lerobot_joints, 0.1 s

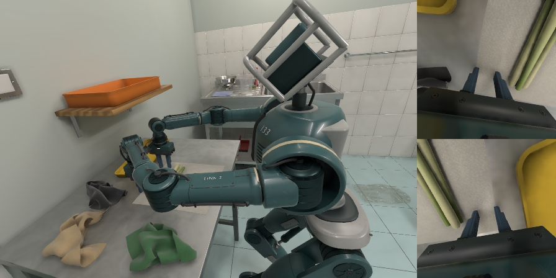R joints 84 15 -78 61 80 -95 -45, 582 -91 838, 1 1 -100, 100 -1 1, 34. L joints 86 13 -83 58 84 -93 -45, 582 83 837, 0 0 -100, -100 1 0, 34. Torso joints 272. Base. Camera 121 606 1330, 28 -86 -42, -96 -26 -10
{"right_j1.pos": 83.8, "right_j2.pos": 14.7, "right_j3.pos": -77.9, "right_j4.pos": 60.6, "right_j5.pos": 79.5, "right_j6.pos": -95.1, "right_j7.pos": -44.6, "right_grip.pos": 31, "left_j1.pos": 86.5, "left_j2.pos": 13.2, "left_j3.pos": -83.4, "left_j4.pos": 58.5, "left_j5.pos": 84.0, "left_j6.pos": -93.1, "left_j7.pos": -45.5, "left_grip.pos": 31, "t1.pos": 271.7, "forward.pos": 0.0, "left.pos": 0.0, "turn_left.pos": 0.0}

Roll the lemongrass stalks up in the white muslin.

{"right_j1.pos": 83.5, "right_j2.pos": 14.7, "right_j3.pos": -78.0, "right_j4.pos": 60.5, "right_j5.pos": 79.4, "right_j6.pos": -94.9, "right_j7.pos": -44.6, "right_grip.pos": 31, "left_j1.pos": 86.2, "left_j2.pos": 13.2, "left_j3.pos": -83.4, "left_j4.pos": 58.5, "left_j5.pos": 83.8, "left_j6.pos": -92.9, "left_j7.pos": -45.5, "left_grip.pos": 32, "t1.pos": 271.6, "forward.pos": 0.1, "left.pos": 0.1, "turn_left.pos": 0.0}
